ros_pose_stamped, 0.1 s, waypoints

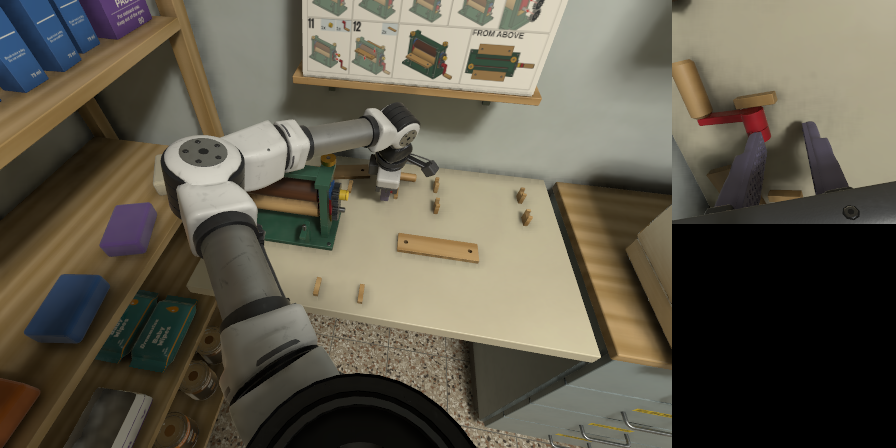R 847 1 40, 26 1 -97, -97 1 -26, 32. Base. Head 10 50. Camera 246 14 604, 64 12 -76, 18 -98 0
pose: {position: {x: 0.8473, y: 0.0011, z: 0.0397}, orientation: {x: -0.699, y: 0.703, z: -0.089, w: 0.095}}
gripper: {position: 0.0320}
base: {forward: 0.0000, left: 0.0000, turn_left: 0.000}
head: {pan: 0.183, tilt: 0.868}

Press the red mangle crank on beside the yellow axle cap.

pose: {position: {x: 0.8587, y: 0.0003, z: 0.0395}, orientation: {x: -0.697, y: 0.705, z: -0.092, w: 0.093}}
base: {forward: -0.0001, left: -0.0001, turn_left: 0.000}
head: {pan: 0.181, tilt: 0.868}
